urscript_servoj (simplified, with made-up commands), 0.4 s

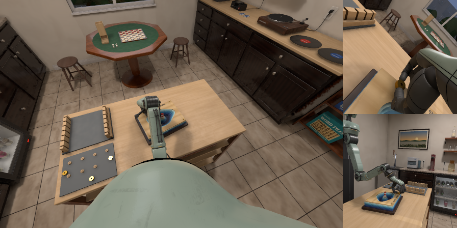R joints -3 18 100 13 -80 -22, 677 93 63, 6 -2 -100, 90 44 5, 8, tips 22 36 128, 24 74 130, 8 54 76, -14 52 68. Torso joints 625. Base. Camera 103 -11 796, 59 -9 -81, -15 -99 0
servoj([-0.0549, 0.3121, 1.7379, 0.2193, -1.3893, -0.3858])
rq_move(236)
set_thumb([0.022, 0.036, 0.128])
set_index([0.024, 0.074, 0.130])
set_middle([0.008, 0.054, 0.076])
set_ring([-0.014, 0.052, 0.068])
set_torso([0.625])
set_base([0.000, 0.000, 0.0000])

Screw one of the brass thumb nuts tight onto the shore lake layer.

servoj([-0.1646, 0.2731, 1.7879, -0.1300, -1.3816, 0.2513])
rq_move(255)
set_thumb([0.023, 0.043, 0.126])
set_index([0.025, 0.067, 0.128])
set_base([0.000, 0.000, -0.0002])
